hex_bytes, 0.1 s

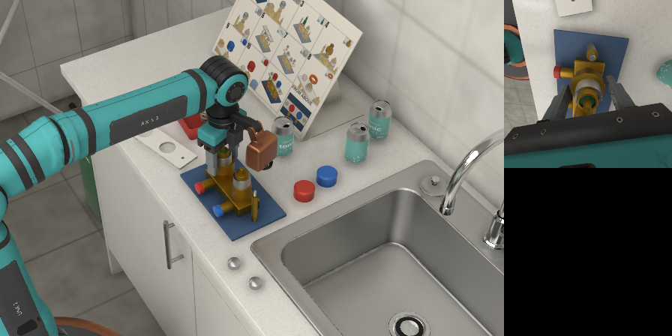R -45 1257 1282, 0 100 0, 62 0 78, 60. Camera 1335, 1 71 71, 100 -2 0

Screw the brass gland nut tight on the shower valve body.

8008008007FE804548733
